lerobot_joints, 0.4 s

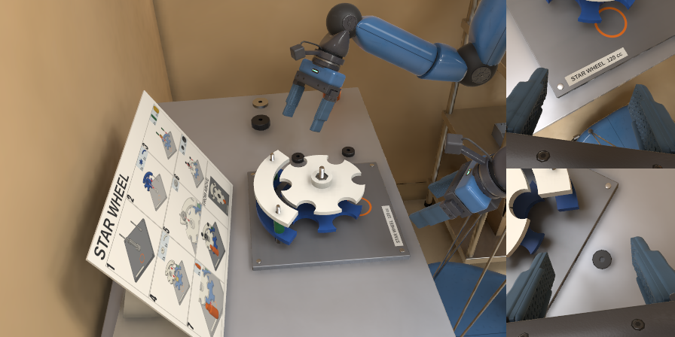R joints 3 5 114 22 -92 145, 541 -156 974, 44 35 -83, 62 -79 -1, 75. L joints 2 -31 141 25 -78 141, 350 133 967, 50 -40 -77, -62 -78 0, 80. Torso joints 732. Base. Camera 656 755 1611, 0 -76 -65, -100 5 -7
{"right_j1.pos": 2.9, "right_j2.pos": 4.8, "right_j3.pos": 114.1, "right_j4.pos": 21.7, "right_j5.pos": -91.9, "right_j6.pos": 145.3, "right_grip.pos": 80, "left_j1.pos": 2.1, "left_j2.pos": -30.8, "left_j3.pos": 140.6, "left_j4.pos": 25.3, "left_j5.pos": -78.5, "left_j6.pos": 141.3, "left_grip.pos": 85, "t1.pos": 732.2, "forward.pos": 0.0, "left.pos": 0.0, "turn_left.pos": 0.0}

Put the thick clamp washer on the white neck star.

{"right_j1.pos": 13.4, "right_j2.pos": 5.7, "right_j3.pos": 110.1, "right_j4.pos": 19.3, "right_j5.pos": -86.8, "right_j6.pos": 146.9, "right_grip.pos": 88, "left_j1.pos": 2.1, "left_j2.pos": -30.8, "left_j3.pos": 140.6, "left_j4.pos": 25.2, "left_j5.pos": -78.5, "left_j6.pos": 141.4, "left_grip.pos": 85, "t1.pos": 732.2, "forward.pos": -0.1, "left.pos": 0.0, "turn_left.pos": 0.0}
